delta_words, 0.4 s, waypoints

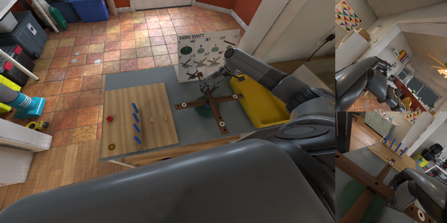R 250 598 461, 1 100 -4, -98 0 -21, 24, tips 17 26 123, 25 67 124, 6 67 124, -14 67 120. L -537 5 204, -10 -1 100, 97 24 10, 96, tips 17 13 122, 29 -106 123, 6 -107 125, -18 -107 121. Base. Head -13 62. Camera 697, 0 88 48, 100 0 0

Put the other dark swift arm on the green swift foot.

R down 12 tipaway 0 close 15t503528490i499484495m500492497r500497499 L right 0 B500500500
